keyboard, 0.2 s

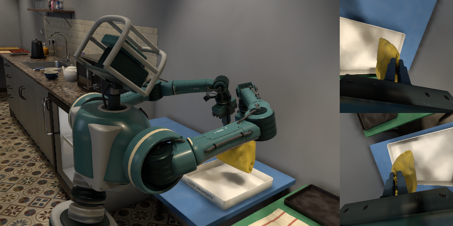R 361 454 1159, 27 94 22, -75 35 -57, 7. L 282 456 1266, 26 94 22, 74 -34 58, 7. Base. Camera 1507, 2 31 95, 100 -5 0

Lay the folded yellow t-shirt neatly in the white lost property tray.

R> d17 f9 w8 i1 l2 x2 L> d17 f9 w9 i1 l2 x2
